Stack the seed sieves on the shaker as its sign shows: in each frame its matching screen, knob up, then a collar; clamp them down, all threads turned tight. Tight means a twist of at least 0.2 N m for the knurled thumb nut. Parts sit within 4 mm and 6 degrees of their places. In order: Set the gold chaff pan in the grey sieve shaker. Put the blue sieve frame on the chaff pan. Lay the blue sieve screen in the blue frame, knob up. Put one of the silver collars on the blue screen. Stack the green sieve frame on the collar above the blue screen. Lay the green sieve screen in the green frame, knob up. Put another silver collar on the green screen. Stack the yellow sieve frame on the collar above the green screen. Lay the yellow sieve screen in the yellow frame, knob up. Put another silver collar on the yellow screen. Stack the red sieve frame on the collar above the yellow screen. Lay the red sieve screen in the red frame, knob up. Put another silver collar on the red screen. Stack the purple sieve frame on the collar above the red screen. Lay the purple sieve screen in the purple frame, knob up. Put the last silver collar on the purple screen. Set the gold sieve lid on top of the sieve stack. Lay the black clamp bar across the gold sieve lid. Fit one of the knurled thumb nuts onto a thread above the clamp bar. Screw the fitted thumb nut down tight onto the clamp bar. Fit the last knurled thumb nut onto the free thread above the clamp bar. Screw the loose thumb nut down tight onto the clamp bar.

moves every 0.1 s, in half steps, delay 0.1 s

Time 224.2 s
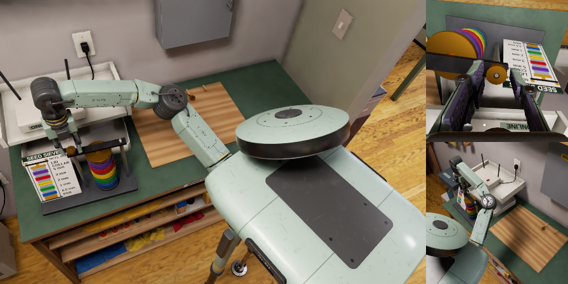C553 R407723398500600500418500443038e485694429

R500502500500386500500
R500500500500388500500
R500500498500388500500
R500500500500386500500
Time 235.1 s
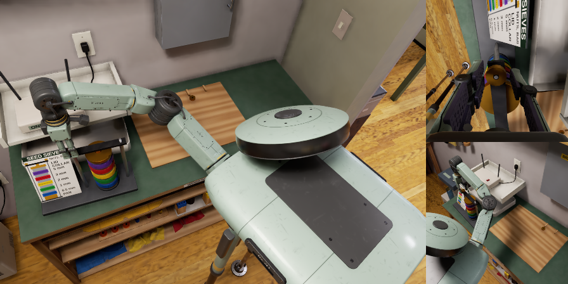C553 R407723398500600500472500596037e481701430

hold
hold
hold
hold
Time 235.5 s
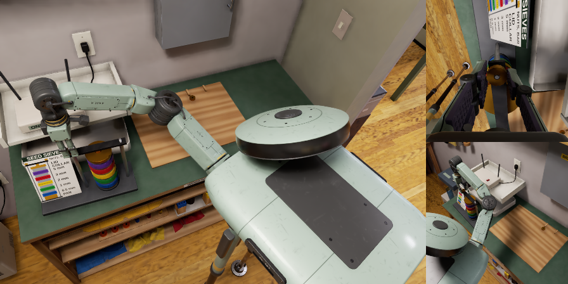C553 R407723398500600500472500596028e481701430

hold
R500500502500524500500
R500500502500566500500
R498500502500598500500
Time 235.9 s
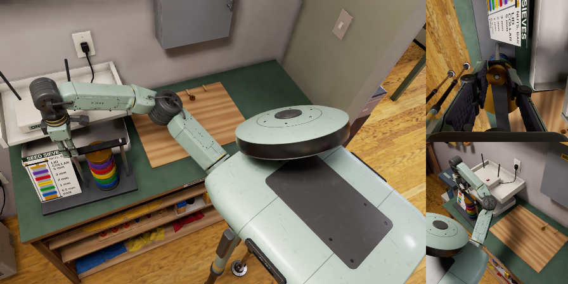C553 R407723398501600500483500599027e482701430

R496500501500612500500
R496500503500616500500
R496500503502616500500
R496500503502616500500
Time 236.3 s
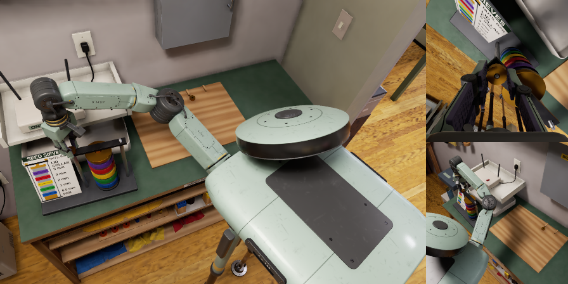C553 R407723398501600499556500583027e483698430

R496500503502614502500
R496500503502614502500
R496500503502616500500
R496500503500616500500
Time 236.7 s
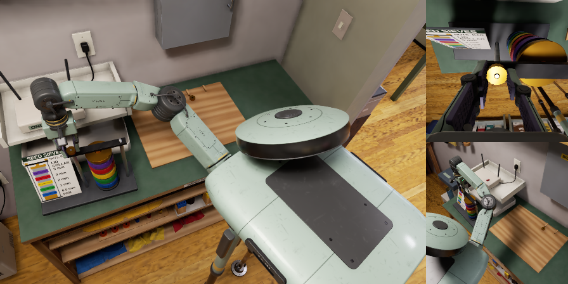C553 R407723398500600500596500528027e484696430

R496500503502614500500
R498500502502616500500e513472492
R498500502502616500500
R498500502500616500500
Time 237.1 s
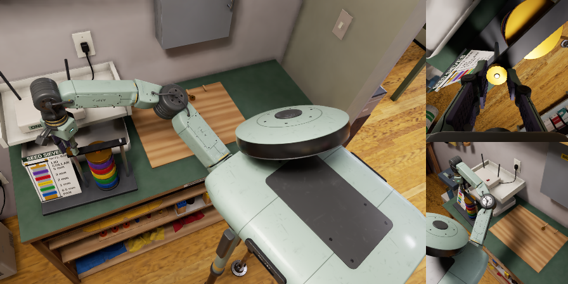C553 R407723398500600500587500451027e486692429

R498500502500614500500e502498500
R498500502500616500500
R498500502500616500500e500500500
R498500502500614500500e498502500
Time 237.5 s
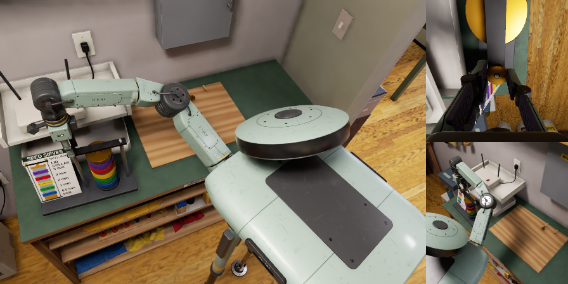C553 R407723398500600500525500403027e487689428

R498500502500614500500
R500500500500616500500e498502500
R500500500500614500500
R498500500500614500500e500496498
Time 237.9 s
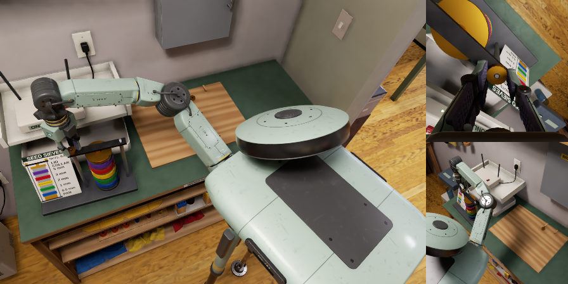C553 R407723398500600500439500421027e488689428

R498500500500612500500e496504501
R498500500500614500500
R498500500500614500500e500500498
R498500500500612500500e498504500
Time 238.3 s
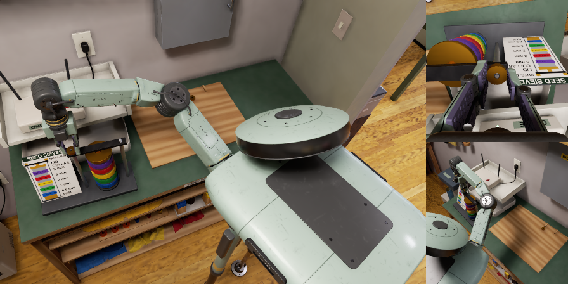C553 R407723398500600500402500478027e488689428

R498500500500612500500
R498500500500614500500
R496500501500614500500
R496500501500588500500
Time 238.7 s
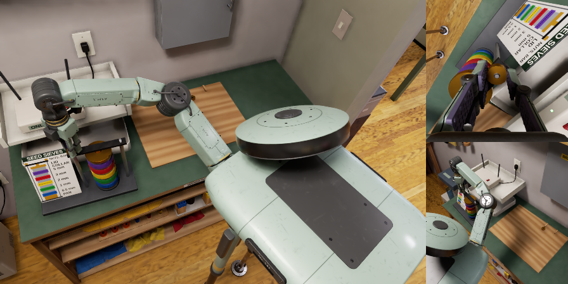C553 R407723398500600500416500554027e488688428

R496500501500548500500
hold
hold
hold
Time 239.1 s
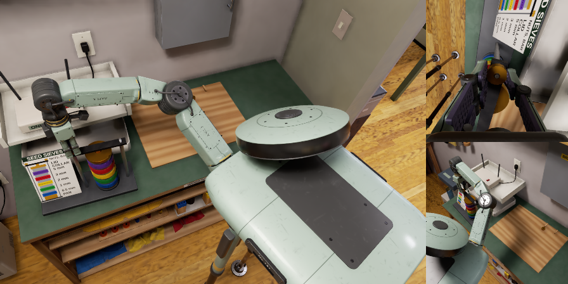C553 R407723398500600500444500583027e489685427

R496500501500498500511
hold
hold
hold
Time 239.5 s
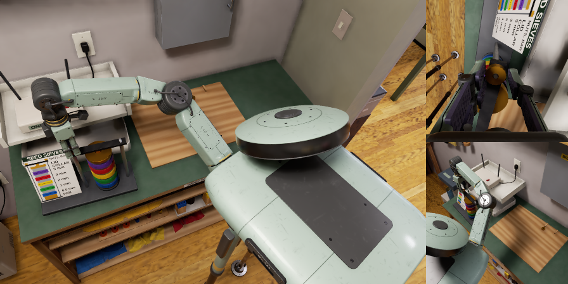C553 R406723399500600500444500583038e489686426

hold
hold
R500500500500476500500
R500500500500436500500
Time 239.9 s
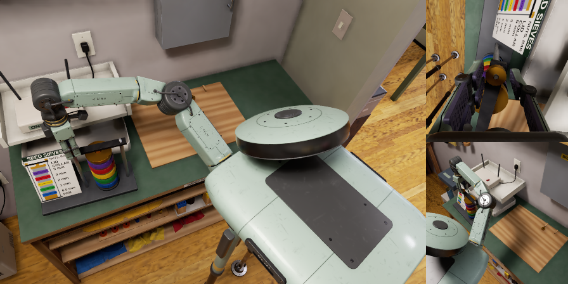C553 R407723398500600500443500582038e489686426

R500500500500404500500
R500500500500390500500
R500500500500390500500
R500500500500390500500
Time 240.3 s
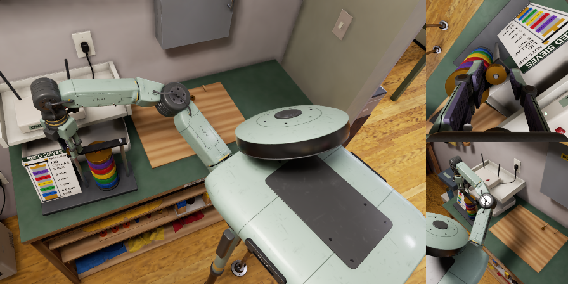C553 R407723398500600500404500529038e488689428

R500502500500390500500
R500502500500388500500
R500500500500392500500
R500500500500390500500
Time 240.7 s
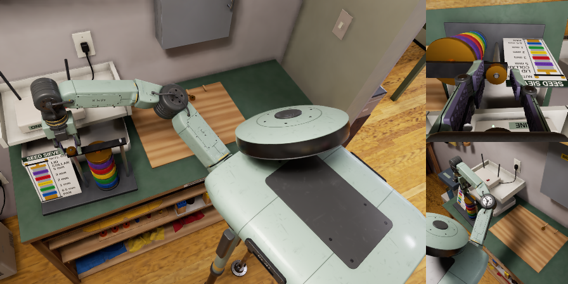C553 R407723398500600500412500453038e486692429

R500500500500390500500
R500500500500388500500
R500500500500388500500e488522504
R500500500500390500500
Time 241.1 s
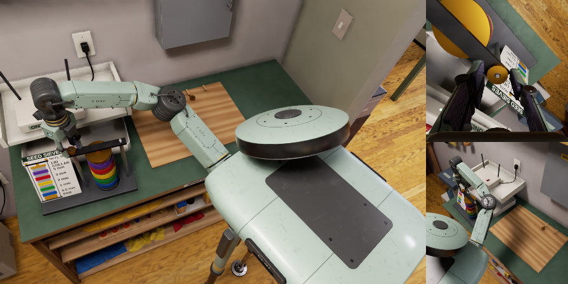C553 R407723399500600500469500405038e484696430

R500500500500412500500
R500500500500454500500
R500500498500486500500
hold
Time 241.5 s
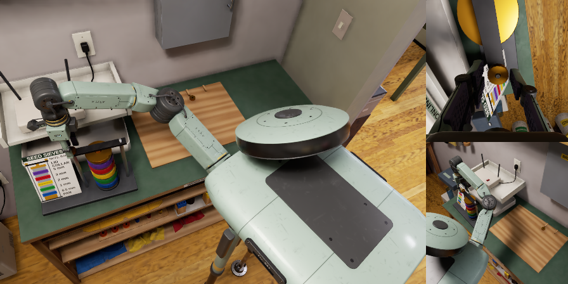C553 R407723398500600500518500402038e483699430

R500500500500500500480
hold
hold
hold
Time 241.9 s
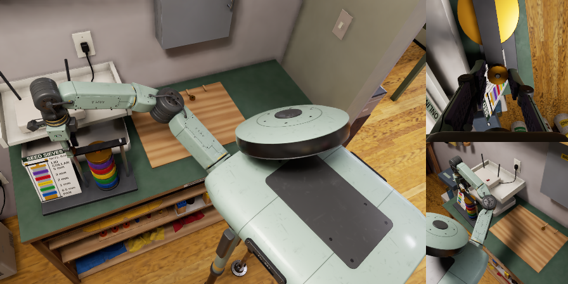C553 R407723398500600500519500402028e483699430

hold
hold
hold
hold
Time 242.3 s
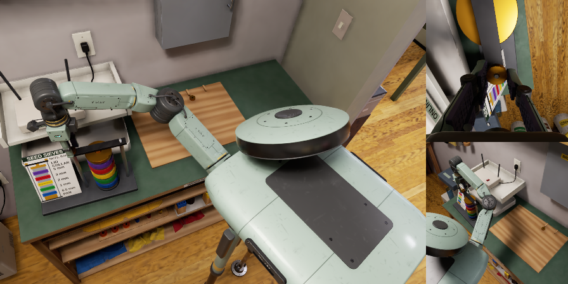C553 R407723398500600500519500402027e483699430

R498500502500524500500
R498500502500566500500
R498500502500598500500
R498500502502610500500
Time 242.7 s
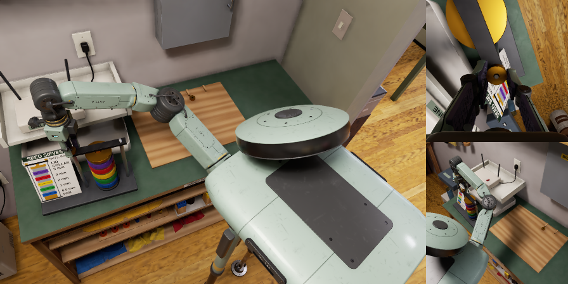C553 R407723398500600500491500400027e483698430

R498500502502614500500
R498500502502612500500
R498500502500612500500
R498500502500612500500
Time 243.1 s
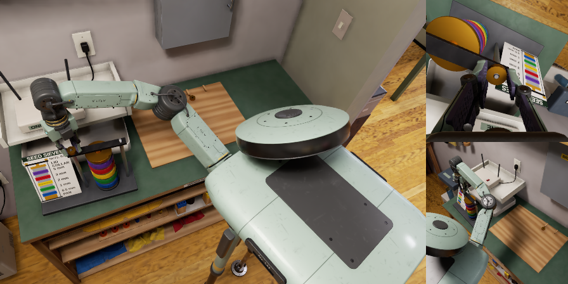C553 R407723398500600500423500436027e485695429

R498500502502612500500
R498500502502614500500e507486495
R500500500500612500500
R498500498500612500500
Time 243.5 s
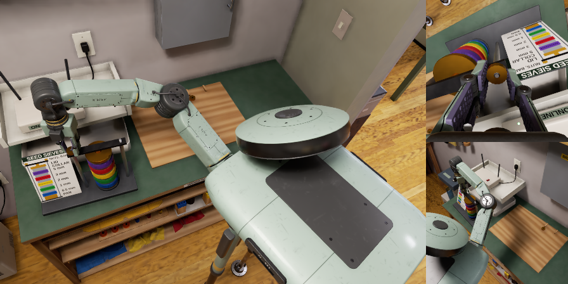C553 R407723399500600500400500508027e487691429

R498500498500612500500
R496498499500618502500
R498498502500594500500
R498498500500550500500
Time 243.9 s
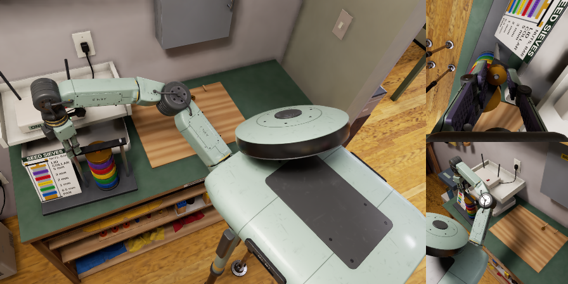C553 R407724398500600500438500579027e489686427

hold
R496500499500504502500
hold
hold
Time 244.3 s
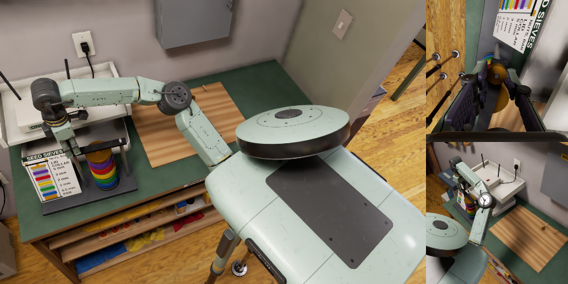C553 R407724398501600500444500583027e489686426

R496500499500500502515
hold
hold
hold
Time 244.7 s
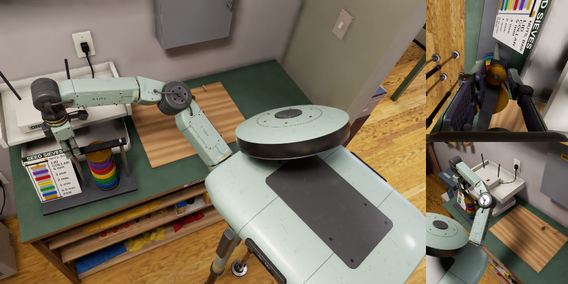C553 R407724398500600500444500583035e489686427

hold
hold
R500490500
R500474500
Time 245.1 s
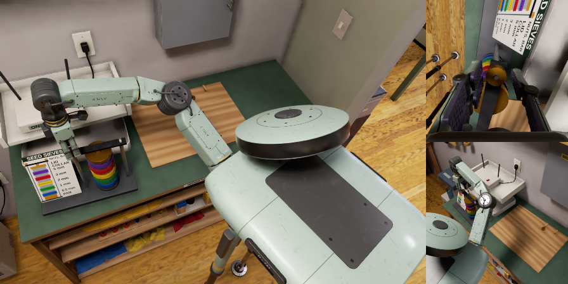C553 R406723398500600500444500583042e489686426

R505462503
R509462509500498500500e501496496
R522472525500492500500e514500516
R539488545500486498500
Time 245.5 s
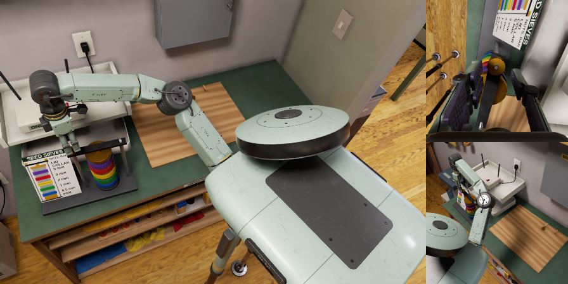C553 R409716400500600500442500582042e490684426

R558502564500482498500
R572512576500480498500
R579518583500476500500
R579522583502476498500
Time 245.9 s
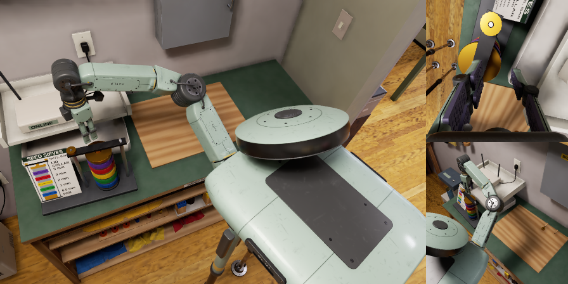C553 R420717413500600500433500574042e500684435

R579526585502476498500e582522561
R579528583502476498500
R579532583502476498500
R577532582502476498500
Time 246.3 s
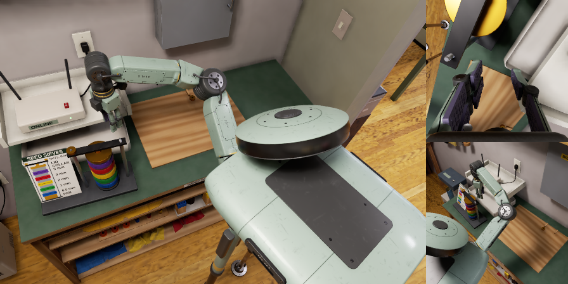C553 R436722430500600502421499561042e518688448

R575534582502476498500
R575534582502476498500
R573538584502476498500e573544532
R571540585502476498500
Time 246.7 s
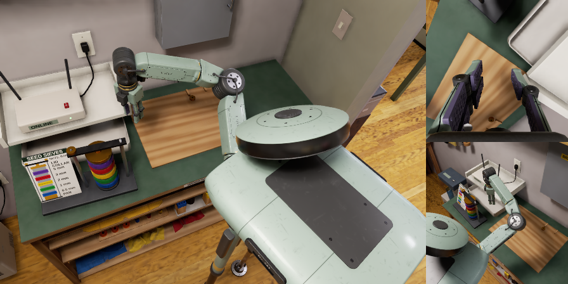C553 R452729447501600503412499547042e535694456

R569542585502476498500
R567544587502476498500
R563544586502476498500e568526506
R561546586502476498500e564512499
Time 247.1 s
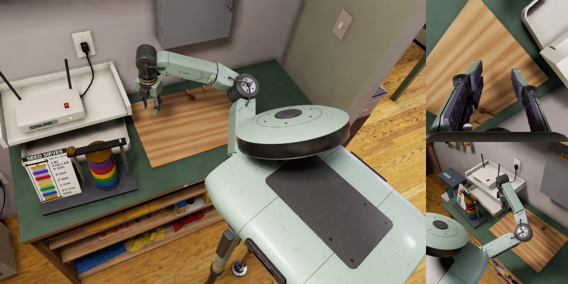C553 R467739467501600504404500529042e553704461

R561548588502476500500e562516497
R559548588502476500500e555530500
R558550591502476500500e547540503
R558548591502476500500e541538502
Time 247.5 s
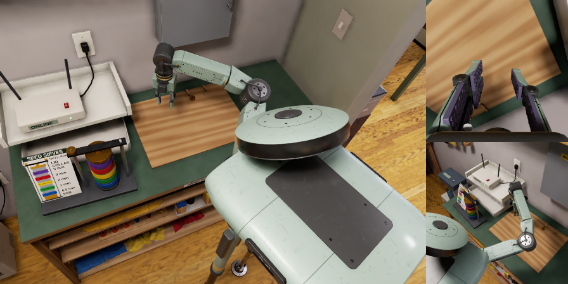C553 R478748482501600505401500514042e562708460

R556548589504476499500e536536501
R556550589504476499500e529538502
R553550587502476500500
R556552591502476500500
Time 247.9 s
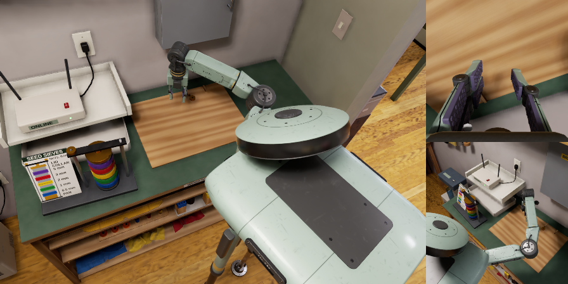C553 R491759503500600506400500495042e571717461

R554550591502476500500
R552550591502476500500
R544546582502480500500
R537544571502482502500
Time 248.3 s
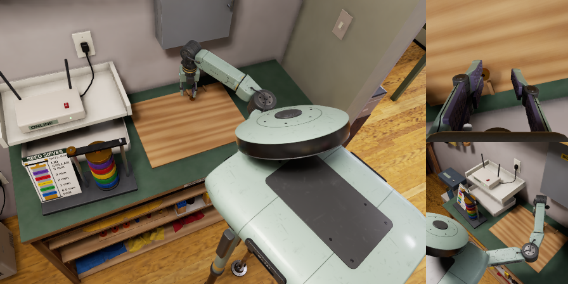C553 R502770521499600506402500479042e572723462

R525538549502486500500
R515532530502492500500
R506522513
hold
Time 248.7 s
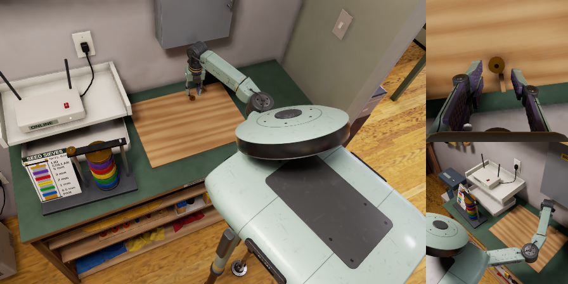C553 R506777528498600506404500473042e571727462

hold
hold
hold
R498512502
R497524505502498500500
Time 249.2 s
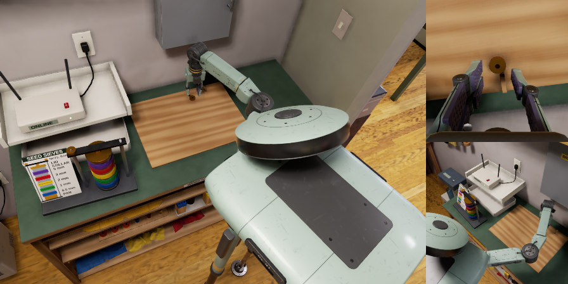C553 R506777529498600506404500473042e571727462

R498538502
R498538500
R500534500
R500524500
